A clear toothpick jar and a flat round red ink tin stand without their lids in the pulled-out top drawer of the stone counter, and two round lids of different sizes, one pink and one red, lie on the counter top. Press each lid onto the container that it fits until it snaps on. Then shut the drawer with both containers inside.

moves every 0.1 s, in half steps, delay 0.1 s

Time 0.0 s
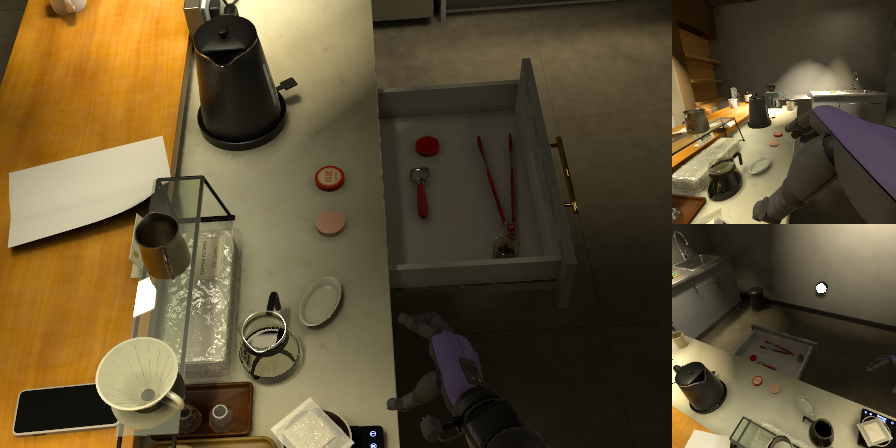C551 R502761404434564539519464591093t515490622i521603619m504605623r487605619l472601598e602721347

hold
Rm500499500
Ri498500500m500485501r500493502l500498501
Ri496500500m500461494r500464501l501481507
Ri495500500m501442477r501441485l504457503
Rm502447465r503438465l509439482
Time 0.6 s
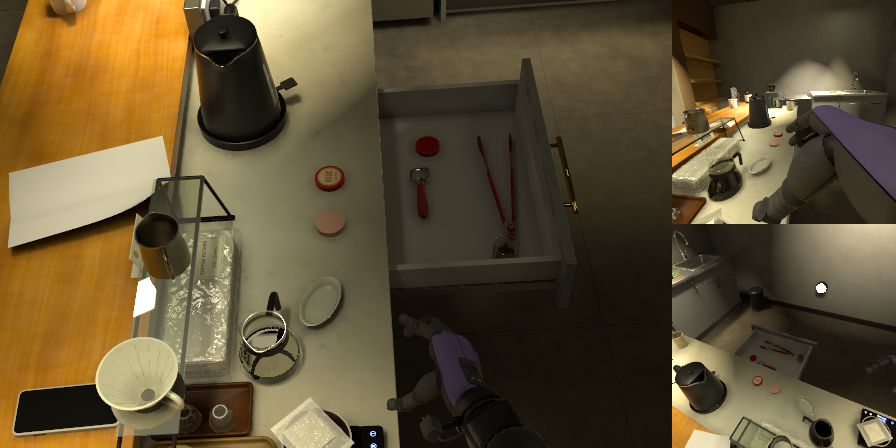C551 R502761404434564539519464591087t515490622i519603619m504580622r487585623l472592603e602721347

Rm502468470r505459461l509450468
Ri499500500r503483470
Rm501497493r501495487l503492483
Rr500499495l502498494
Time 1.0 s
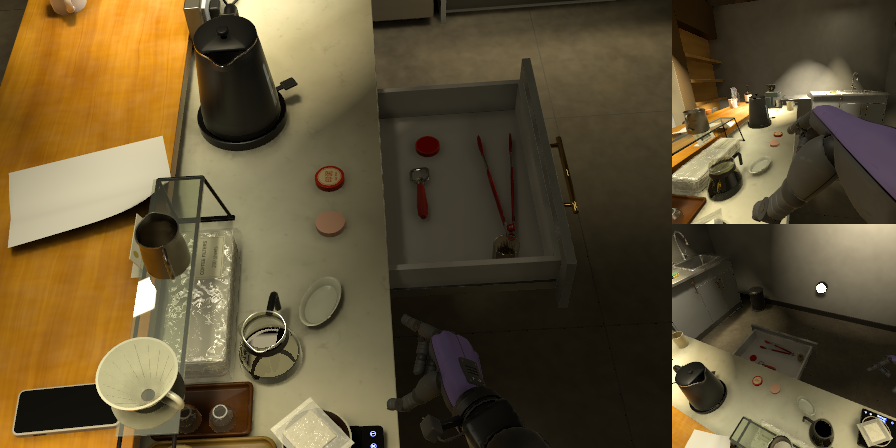C551 R502761404434564539519464591065t515490622i516603619m506537589r491532582l481534575e602721347

Rr500499498 B502500500
Rr500500498l501500498 B508500500
B518500500
B527500500
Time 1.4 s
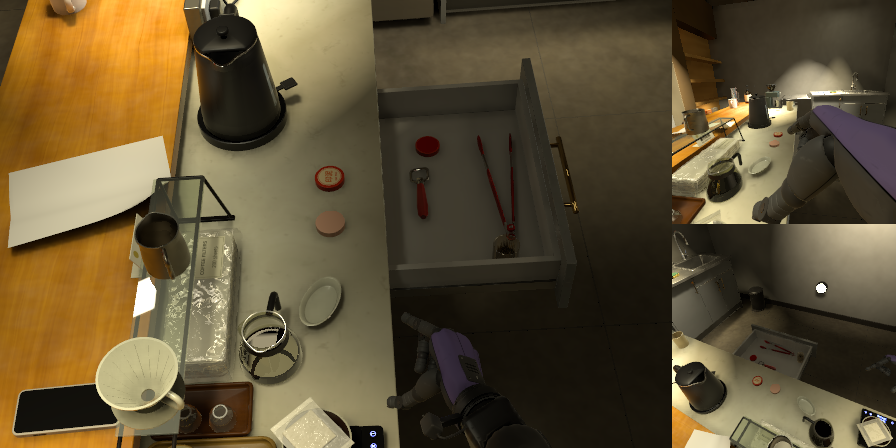C551 R502761406434564539519464591065t515490622i516603619m506537587r491531579l482533571e602721348

B536500500
B544500500
B551501500
B557501500
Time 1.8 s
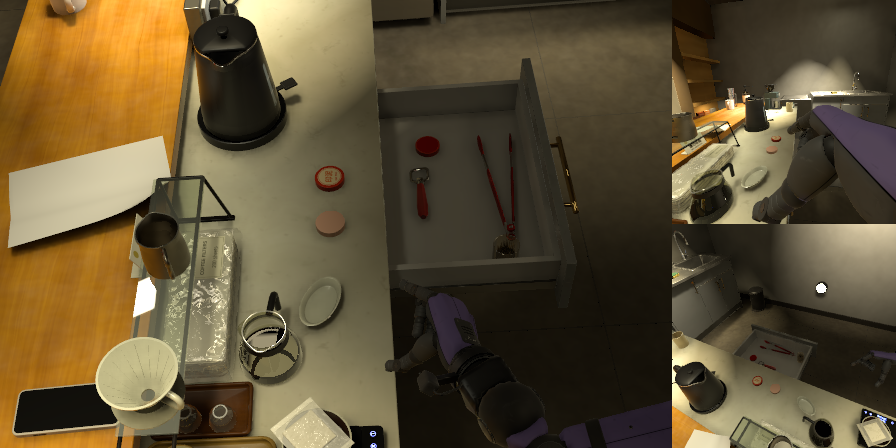C551 R502761421434564539519464591065t515490622i516603619m506537587r491532579l482533571e602721361

B563500499
B568500499
B571500500
B573500500
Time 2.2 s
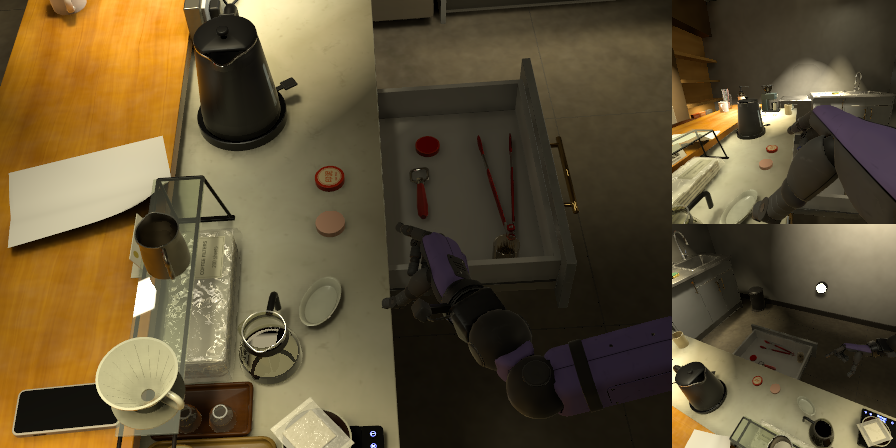C551 R501761448434564539520464591065t515490622i516603619m506537587r491532579l482533571e601721386

B574501500
B575501499
B574500500
B571500500
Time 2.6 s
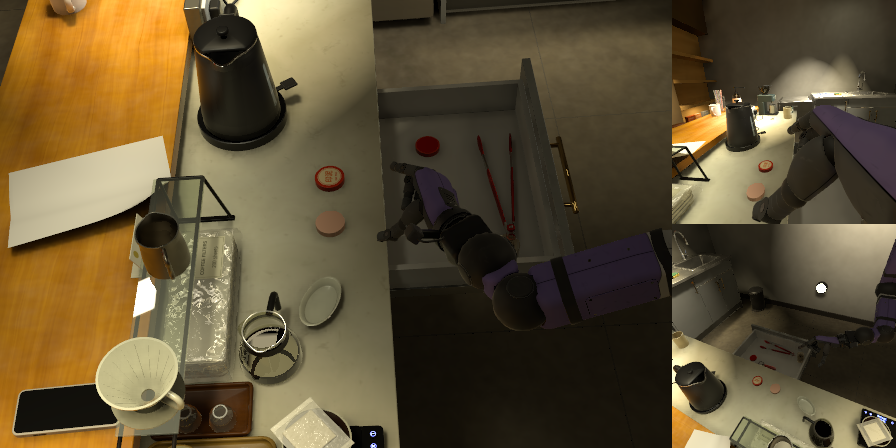C551 R501761478434564539520464591065t515490622i516603619m506537587r491532579l482533571e601721417

B568501500
B564501499
B559500500
B552500500
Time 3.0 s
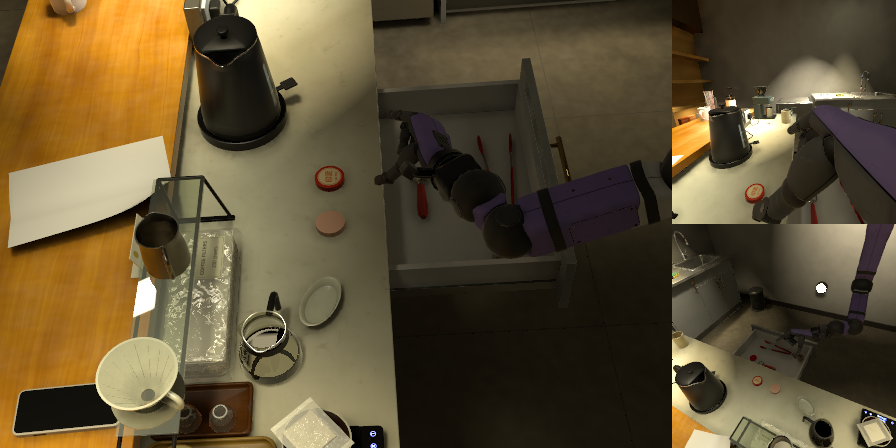C551 R500761509434564539520464591065t515490622i516603619m506537587r491532579l482533571e600721451

B545500500
B537501500
B528501500
B520500500
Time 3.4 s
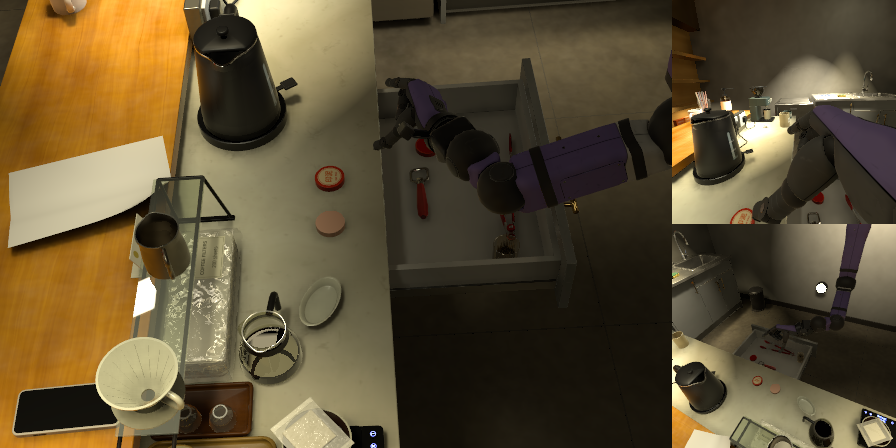C551 R500761524434564539519464591065t515490622i516603619m506537587r491532579l482533571e600721464

B511499500
hold
hold
hold
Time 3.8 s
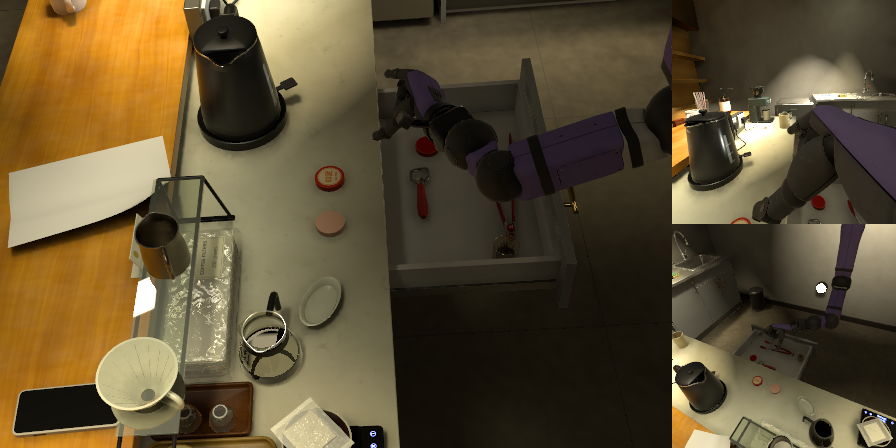C551 R500761527434564539519464591065t515490622i516603619m506537587r491532579l482533571e600721470

hold
hold
R494506497497496500500t500509500i499493502
R487514493493490499500t500505501i500496501r500500499l501500500
R478524488489482498500t500520502i500482504m500498497r500499496l501499498
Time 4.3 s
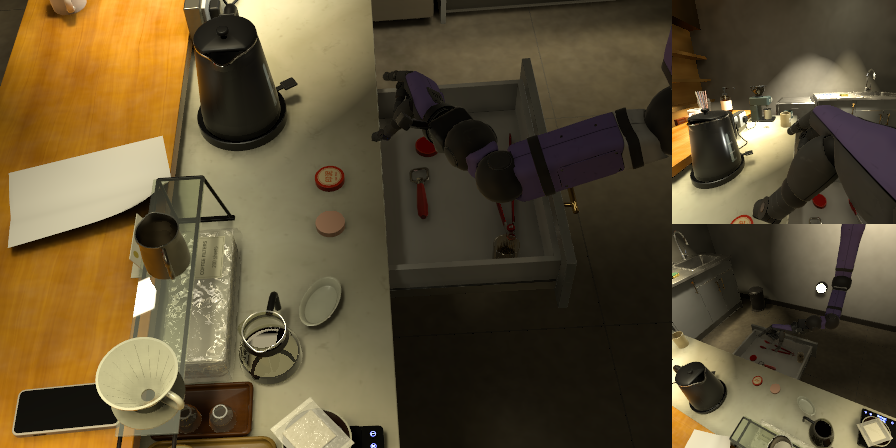C551 R499762527433565537518466592060t515494622i515600620m506537587r491532579l482533571e600721470

R471532484486476495500t500504500i500498501m500499500r500500499l501500500
R467538480484472494500t500501499l500500501
R461540478483470492500t500497498i500502499m500501502r500500501
R461542478483468492500t500508500i500487502m500500499r500500499l501500500
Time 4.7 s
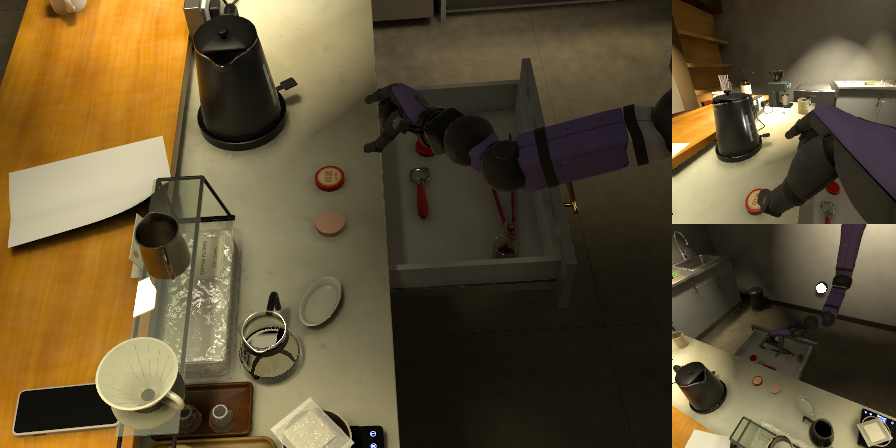C551 R493769523431570519501475597050t515501623i515595621m506536586r491532578l482532570e603721469

R458542478481468491500t501526499i501469501m500499496r500499496l501499497
R459544479483468489500t500500499i500501500m500501500r500499500l501500500
R455542478483470489500t500493499m500501501r500500501
R459540479484472488500
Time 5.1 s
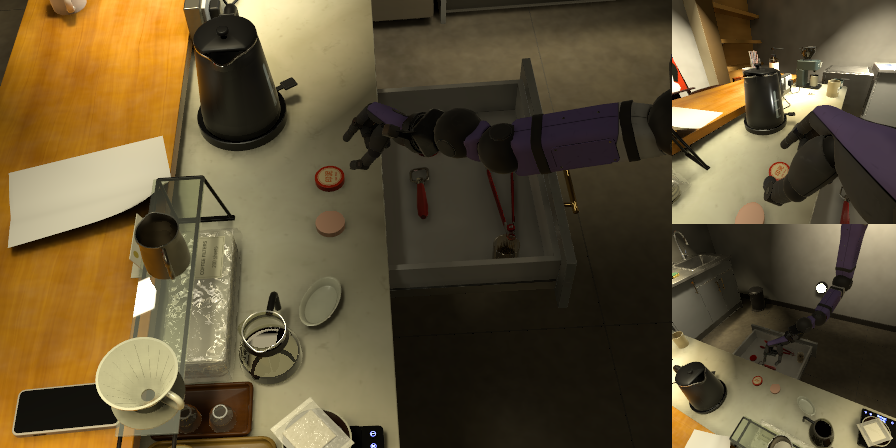C551 R484780516436576492476490596038t515509622i515586623m506536586r492531577l482532569e600721469

R462536482485474489500m500500501
R471528487491480492500
R481520491494486495500
R493510493496492496500
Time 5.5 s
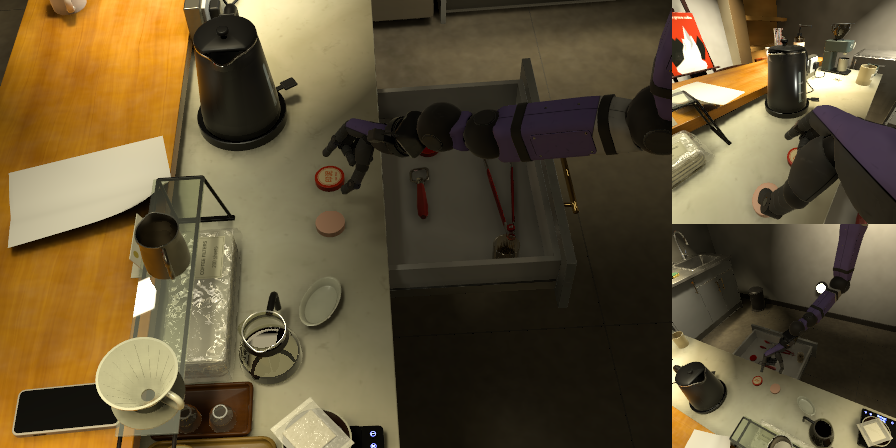C551 R478785513442579478463498593047t515502622i515593622m506536587r492531578l482532570e595721471

hold
R500500500
hold
hold
hold
